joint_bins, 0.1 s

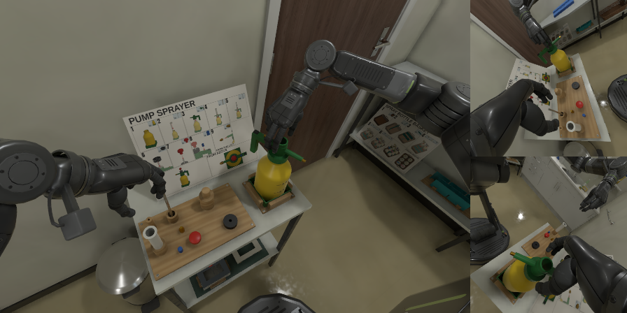R joints 91 41 -83 78 124 -84 -70, 485 -160 253, 0 1 -100, -29 96 1, 70, tips 15 4 124, 24 89 125, 6 90 125, -9 41 66, -21 39 59. L joints 85 61 -67 104 109 -75 -27, 439 223 299, 0 0 -100, -35 94 0, 44, tips 15 -17 124, 24 -76 125, 6 -76 125, -10 -40 66, -22 -39 59. Torso joints 337. Base. Camera 165 182 703, 55 -33 -76, -48 -88 3

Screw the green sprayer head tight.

125 128 128 128 126 130 126 187 128 128 128 128 128 128 128 128 128 128 128 128 128 128 128 128 128 128 128 128 128 128 117 128 128 128 128 128 128 128 128 128 128 128 128 128 128 128 128 128 128 128
